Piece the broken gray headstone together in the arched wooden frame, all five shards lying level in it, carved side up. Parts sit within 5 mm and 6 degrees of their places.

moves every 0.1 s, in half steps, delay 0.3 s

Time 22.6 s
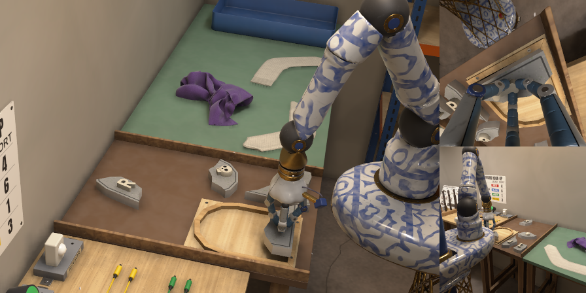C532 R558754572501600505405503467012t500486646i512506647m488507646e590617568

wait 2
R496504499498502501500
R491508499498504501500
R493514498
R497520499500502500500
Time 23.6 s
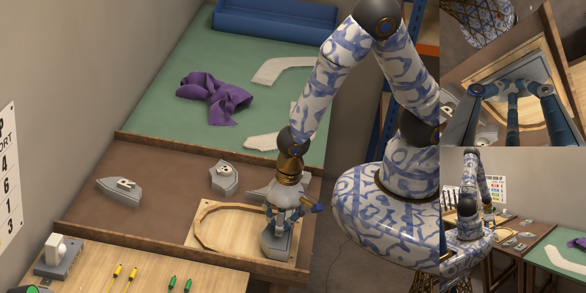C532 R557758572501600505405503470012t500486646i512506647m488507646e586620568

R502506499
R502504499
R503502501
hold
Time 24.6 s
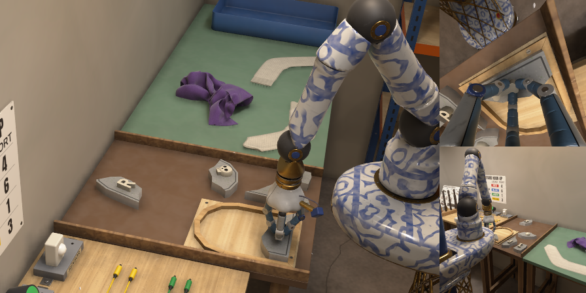C532 R558760572501600505405503470012t500486646i512506647m488507646e584621568

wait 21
Ri489493494m508494496
hold
hold
R499502498499500498500t500506497i493495496m506496497
R499502498499500496500t500502499i498498499m502499499
Rt500499500i501500500m499500500
Rt500499500i501501500m499501500
Rt500498500i502501500m498501500
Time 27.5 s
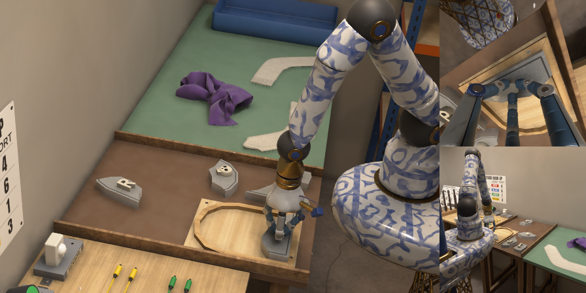C532 R557760572502600505405504470012t500485646i512506647m487507646e584621568

Rt500498500i502501500m498501500
Rt500494500i507504500m495503500
R500498500t500489500i512507500m490506500
R500488500t500487500i514508500m488507500
R501476502500498500500i510506500
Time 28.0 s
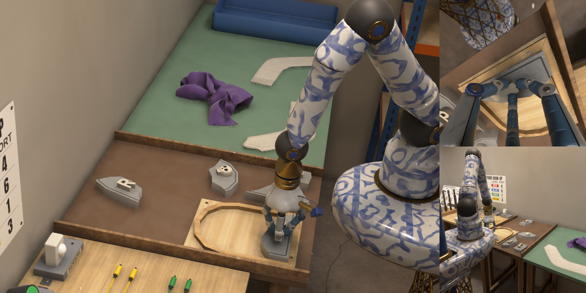C532 R557760572503600504405504470018t500482647i514508647m485509647e584621568

R503458510500494500500t500495500i505503500
R505446522500488500500e552466517
R513458553497470499500e540470538
R521480584497450499500e518480563
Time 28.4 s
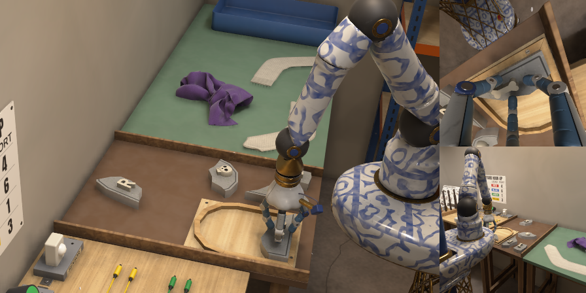C532 R558756572503600504405504468045t500469647i527516647m474515647e589618570

R519494605496438499500e506486578
R517498612496434499500
R522500613496434499500
R526502612498434501500
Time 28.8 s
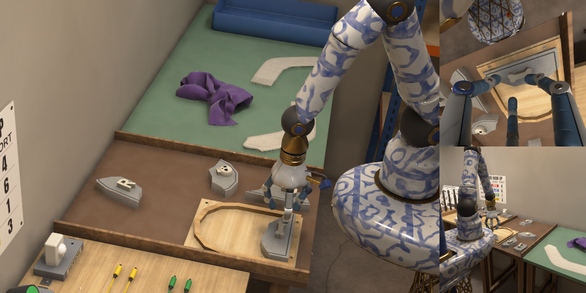C532 R561749586502600503418503443048t500468647i528516647m472516647e594613582

R528506600498440501500
R530514579498450501500
R519520546500470500500
R508520518500488500500
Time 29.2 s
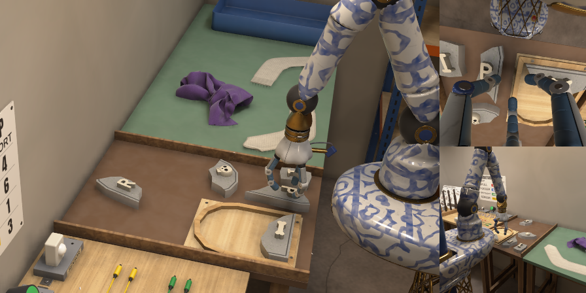C532 R566749610501600500455500411048t500468647i528516647m472516647e597613601

R503512503500496500500
R501504502
hold
hold
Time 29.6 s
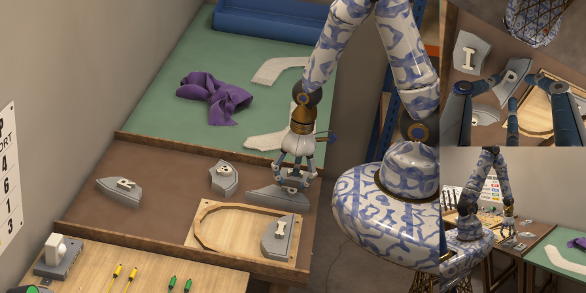C532 R570753619501600499473499404048t500468647i528516647m472516647e595615608

hold
hold
hold
hold
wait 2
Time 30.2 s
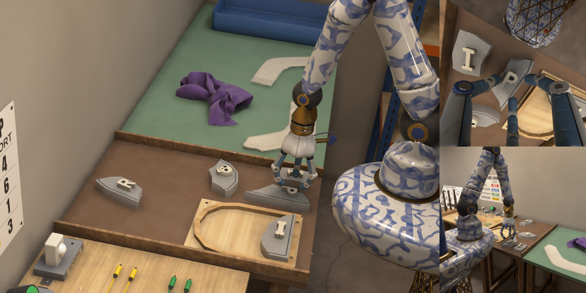C532 R570753619501600499473499404048t500468647i528516647m472516647e595615608

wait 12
R501510502503500501500t500505500i495497500m505497500
R501522504
R501530502t500505500
R501534502500502500500t500505500i495497500m505497500
R500528500t500505500i495497500m505497500
R500518500t500505500i495497500
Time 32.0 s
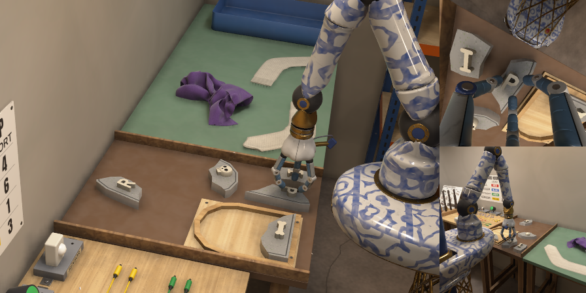C532 R570758620500600500473500404038t500473647i524513647m477513647e591617609

R502508499t500505500i495497500m505497500
R500502500t500505500i495497500m505497500
Rt500505500i495497500m505497500
Rt500502499i497499499m502499499
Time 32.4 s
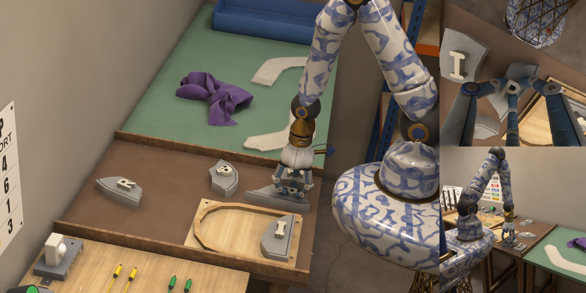C532 R570762620500600500473500404026t500479647i518510647m481511647e587621611

Rt500505497i493496496m506497496
Rt500508496i489494494m510494494
Rt500509496i488493494m512493494
Ri489493494
R500494500m511494495
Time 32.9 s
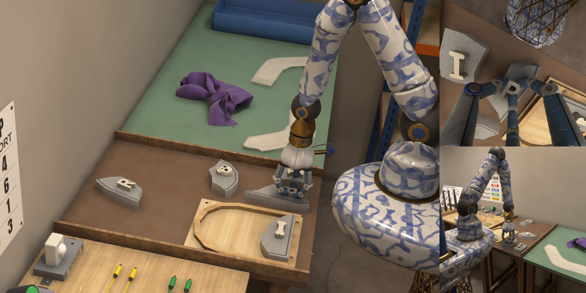C532 R570762620500600500473500404022t500481646i516510647m483509647e587621611

R500486500
R500472500
R500460500
R500456500
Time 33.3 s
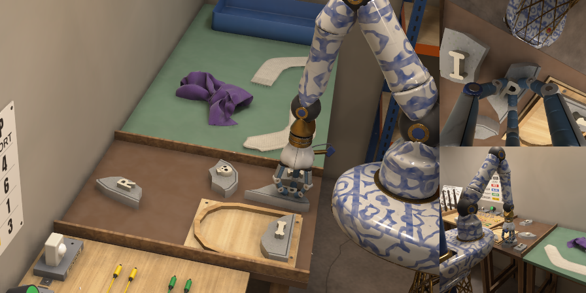C532 R570761620500600500473500404021t500481646i516509646m484509646e588620610

R500460500
R501476502
hold
R500500500
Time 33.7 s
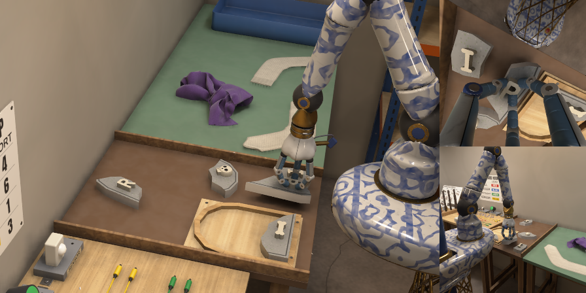C532 R570753620500600500473500404021t500481646i516509646m484509646e597614607

hold
hold
hold
hold
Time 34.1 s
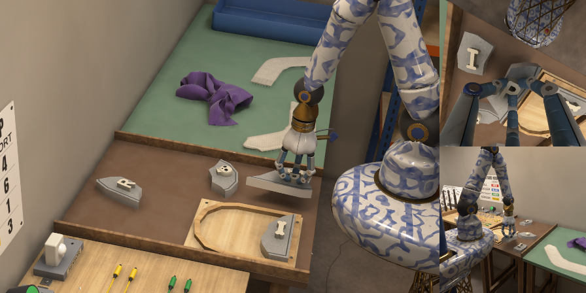C532 R570751620500600500473500404021t500481646i516509646m484509646e598613607

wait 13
Ri490493495m510493495
hold
hold
R497488497500508500500
R492478494502520499500
R484478490502542499500
R478482484500564500500
R472490480501576502500
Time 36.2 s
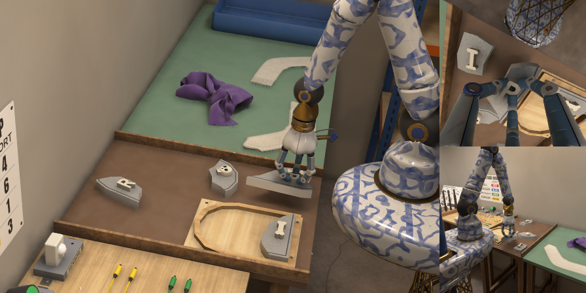C532 R569749619500600500468500405021t500481646i516509646m484509646e599612604

R470498478500580500500
R470500478500582500500
R470500478501584502500
R472500478501582502500
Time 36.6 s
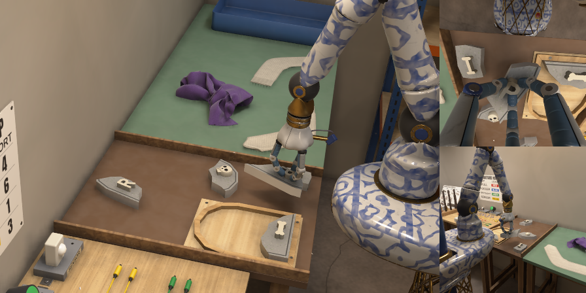C532 R564746615500600501427501431021t500481646i516509646m484509646e597612598

R470500478500582500500e477508461
R470500478500582500500
R472500478501582502500
R472500480501582502500
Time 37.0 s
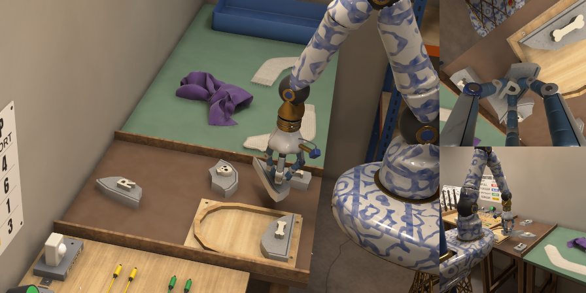C532 R558746611500600501401500488021t500481646i516509646m484509646e592613591

R472500478500582500500
R470500478501584502500
R470500478501584502500
R470500478501582502500
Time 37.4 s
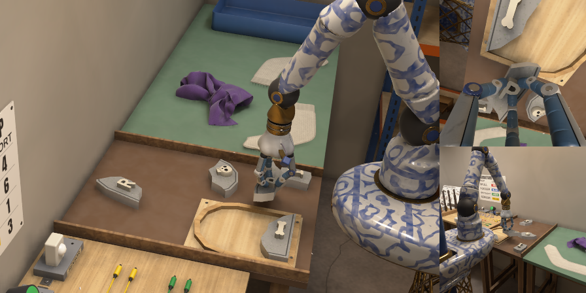C532 R551746606500600500413500549021t500481646i516509646m484509646e588616582

R472500478500582500500t500509496i491492495m510494495
R472500478501582502500
R472502480501580502500
R477514482500566500500
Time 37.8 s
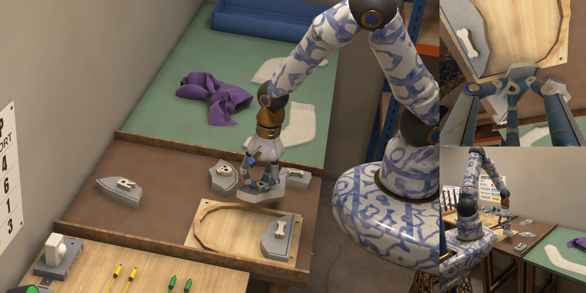C532 R544746600500600500459500591021t500481646i516509646m484509646e585619574

R483524487500548500500
R492528494501526502500
R497524499501510502500
R500514500
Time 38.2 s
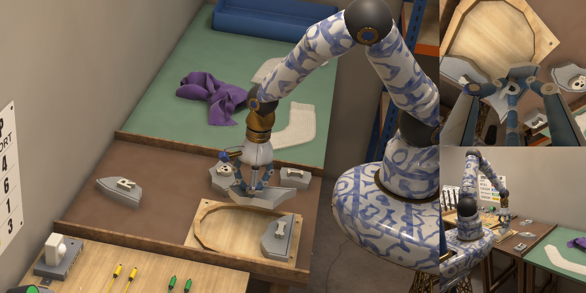C532 R539748596500600500512500599021t500481646i516508646m484509646e581624566

R500504500
hold
hold
hold
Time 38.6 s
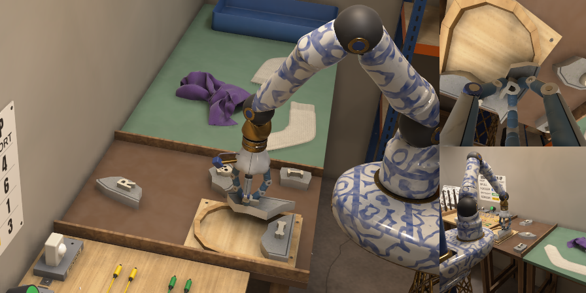C532 R538753596500600500520500598021t500481646i516508646m484509646e579626566

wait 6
Ri490493495m509493496
hold
hold
hold
hold
